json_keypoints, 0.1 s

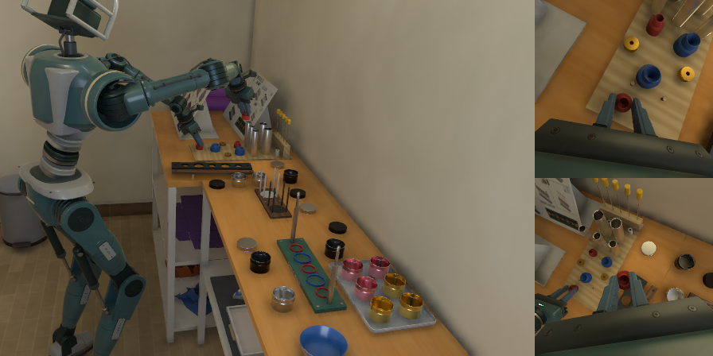R 672 -154 249, 50 8 -87, 18 -98 1, 20. L 638 90 42, 48 -13 -87, -27 -96 -1, 28. Base. Camera -687 -1495 830, 69 60 -41, 69 -72 9
{"right": {"points": [612.1, -163.1, 352.9, 668.0, -134.4, 248.8, 675.0, -173.3, 249.3]}, "left": {"points": [581.3, 105.7, 146.4, 631.9, 67.1, 41.9, 645.0, 113.1, 42.2]}, "base": [0.0, 0.0, 0.000]}

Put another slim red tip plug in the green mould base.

{"right": {"points": [612.1, -163.1, 352.9, 669.8, -143.7, 248.9, 673.4, -163.9, 249.2]}, "left": {"points": [581.3, 105.6, 145.4, 635.7, 80.5, 41.0, 641.2, 99.7, 41.1]}, "base": [-0.1, 0.1, 0.000]}
